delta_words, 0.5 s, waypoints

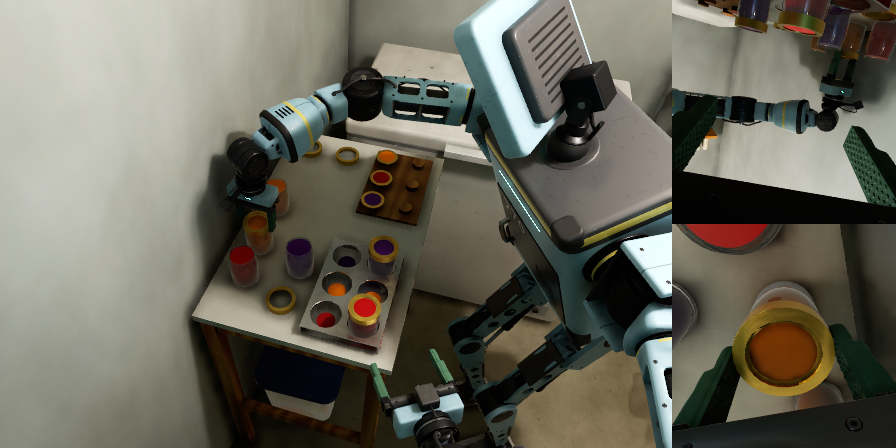R -187 959 869, 0 100 0, -94 0 35, 69. L 129 859 438, -25 20 95, -97 0 -26, 100. Base. Camera 1054, 1 74 67, 100 -1 0

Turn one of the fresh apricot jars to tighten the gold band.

R right 3 up 45 near 3 tipaway 1 ccw 27 close 12 L right 0
